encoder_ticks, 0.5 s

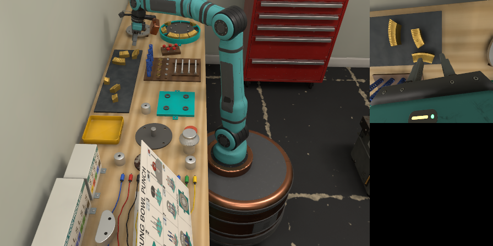R joints 24 3 98 10 70 128, 679 -233 83, 20 9 -98, 43 -90 0, 41. Camera -96 1352 1061, 22 -71 -67, -95 -30 1
2318,2085,3169,2160,2844,3508,41

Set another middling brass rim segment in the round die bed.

2259,2110,3169,2167,2814,3504,41
